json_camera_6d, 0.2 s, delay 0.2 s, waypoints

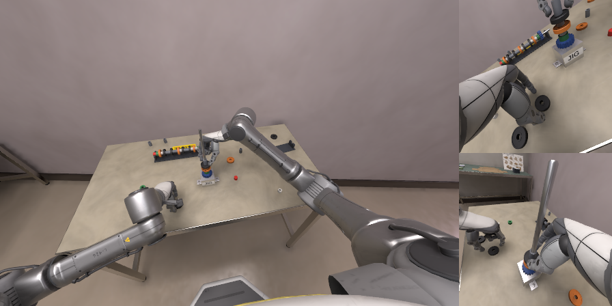R -97 30 667, -24 88 40, -83 -40 38, 13, tips 15 30 135, 16 72 135, 7 46 78, -11 43 71. L -221 198 662, 8 68 72, 19 70 -69, 32, tips 13 -17 134, 16 -84 135, 7 -47 80, -11 -44 71. Base. Camera 1402, 0 -70 -72
{"right": {"position": [-0.097, 0.030, 0.667], "rotation": [-0.498, 0.243, -0.832, -0.833, -0.398, 0.383], "gripper": 0.013, "thumb": [0.015, 0.030, 0.135], "index": [0.016, 0.072, 0.135], "middle": [0.007, 0.046, 0.078], "ring": [-0.011, 0.043, 0.071]}, "left": {"position": [-0.221, 0.198, 0.662], "rotation": [0.978, -0.194, 0.076, 0.193, 0.702, -0.685], "gripper": 0.032, "thumb": [0.013, -0.017, 0.134], "index": [0.016, -0.084, 0.135], "middle": [0.007, -0.047, 0.080], "ring": [-0.011, -0.044, 0.071]}, "base": [0.000, 0.000, 0.000]}

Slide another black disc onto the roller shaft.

{"right": {"position": [-0.097, 0.030, 0.667], "rotation": [-0.498, 0.243, -0.832, -0.833, -0.399, 0.383], "gripper": 0.012, "thumb": [0.015, 0.030, 0.135], "index": [0.016, 0.071, 0.135], "middle": [0.007, 0.047, 0.080], "ring": [-0.011, 0.043, 0.071]}, "left": {"position": [-0.216, 0.207, 0.673], "rotation": [0.978, -0.195, 0.073, 0.191, 0.702, -0.686], "gripper": 0.007, "thumb": [0.015, -0.030, 0.134], "index": [0.016, -0.071, 0.135], "middle": [0.007, -0.047, 0.080], "ring": [-0.011, -0.043, 0.070]}, "base": [0.000, 0.001, 0.000]}
